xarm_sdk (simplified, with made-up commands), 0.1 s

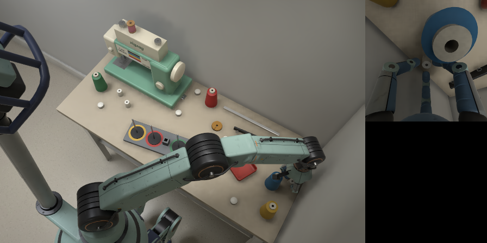R 452 -470 44, -1 -9 -100, 92 38 -5, 30, tips 0 -23 146, 20 12 146, -20 11 147. Base. Camera -53 -358 1230, 36 28 -89, 56 -83 -3
arm.set_servo_cartesian([451.9, -470.5, 43.6, -177.3, 4.2, 112.8])
arm.set_gripper_position(180)
arm.move_thumb(0.0, -23.2, 146.5)
arm.move_index(20.1, 11.8, 146.5)
arm.move_middle(-19.6, 11.2, 146.6)
base.move(0.0, 0.0, 0.0)

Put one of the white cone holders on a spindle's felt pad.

arm.set_servo_cartesian([451.9, -470.5, 30.6, -177.3, 4.3, 112.8])
arm.set_gripper_position(184)
arm.move_thumb(0.0, -23.3, 146.5)
arm.move_index(20.4, 12.1, 146.6)
arm.move_middle(-19.9, 11.5, 146.7)
